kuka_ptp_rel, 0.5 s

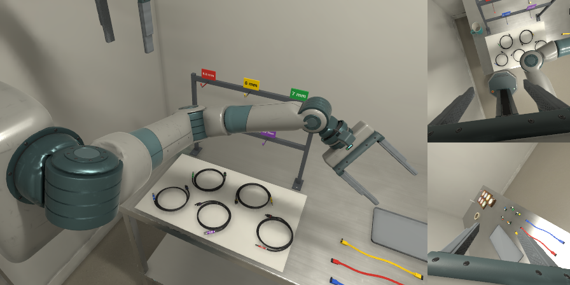R joints 68 -15 69 104 106 52 66, 568 -687 383, 9 -83 -55, -49 45 -75, 100. L joints 140 17 -101 101 -43 88 -102, 443 11 640, 0 0 -100, 0 -100 0, 128. Torso joints 860. Camera -92 -582 917, 67 41 -62, 53 -85 0

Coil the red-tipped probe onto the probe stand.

R: PTP_REL {A1 -15.33, A2 3.81, A3 -3.80, A4 -9.36, A5 11.45, A6 -19.50, A7 0.42}
R: GRIP(97.0)
